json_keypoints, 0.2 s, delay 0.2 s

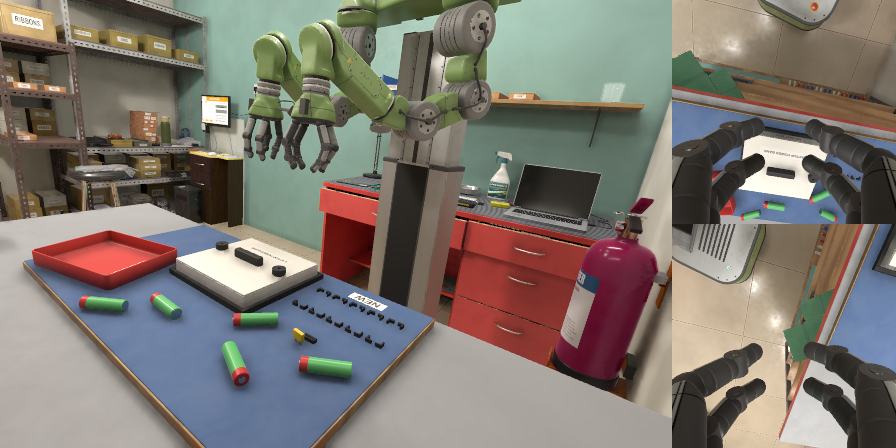R 468 -107 216, 5 -8 -100, 88 47 0, 36, tips 18 -26 146, 18 26 147, -18 26 147, -18 -26 147. L 475 108 217, 8 3 -100, -38 93 0, 36, tips 18 26 146, 18 -25 146, -18 -25 146, -18 25 146. Base. Camera 945 728 314, -65 -71 -28, -75 66 9
{"right": {"points": [462.6, -97.3, 335.5, 443.6, -119.6, 215.9, 492.6, -93.4, 216.1], "thumb": [18.4, -26.0, 146.3], "index": [18.4, 25.6, 146.8], "middle": [-18.4, 25.6, 146.8], "ring": [-18.4, -25.6, 146.8]}, "left": {"points": [464.7, 103.7, 336.4, 464.1, 133.3, 216.8, 485.1, 81.9, 216.9], "thumb": [18.4, 26.1, 146.5], "index": [18.4, -25.4, 146.4], "middle": [-18.4, -25.4, 146.4], "ring": [-18.4, 25.4, 146.4]}, "base": [0.0, 0.0, 0.000]}

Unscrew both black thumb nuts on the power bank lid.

{"right": {"points": [465.1, -97.5, 334.6, 445.7, -119.9, 215.0, 495.3, -93.5, 215.2], "index": [18.4, 26.0, 146.9], "middle": [-18.4, 26.0, 146.9], "ring": [-18.4, -26.0, 146.9]}, "left": {"points": [467.8, 104.3, 335.1, 466.7, 133.8, 215.5, 487.8, 82.3, 215.5], "thumb": [18.4, 26.3, 146.5], "index": [18.4, -25.8, 146.5], "middle": [-18.4, -25.8, 146.5], "ring": [-18.4, 25.8, 146.5]}, "base": [63.8, 17.4, 0.070]}
